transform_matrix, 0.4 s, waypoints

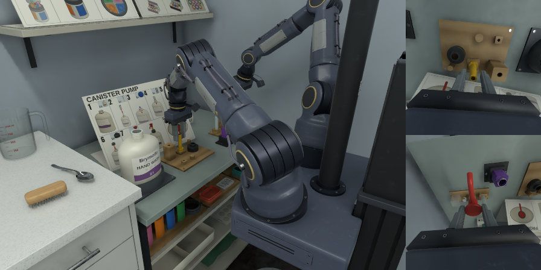R 482 -372 164, 32 -2 -95, 7 100 0, 36. L 570 -86 82, 0 0 -100, 5 100 0, 31. Base. Camera -151 708 599, 54 -72 -43, -80 -60 -2
right matrix: -0.944 0.066 0.323 0.482 0.061 0.998 -0.025 -0.372 -0.324 -0.003 -0.946 0.164; gripper: 0.036
left matrix: -0.999 0.047 0.002 0.570 0.047 0.999 0.002 -0.086 -0.002 0.002 -1.000 0.082; gripper: 0.031
base: 0.000 0.000 0.000

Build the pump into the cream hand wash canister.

right matrix: -0.944 0.066 0.323 0.482 0.061 0.998 -0.025 -0.372 -0.324 -0.004 -0.946 0.164; gripper: 0.000
left matrix: -0.998 0.055 -0.004 0.570 0.055 0.998 -0.005 -0.086 0.004 -0.005 -1.000 0.083; gripper: 0.011
base: 0.000 0.000 -0.001
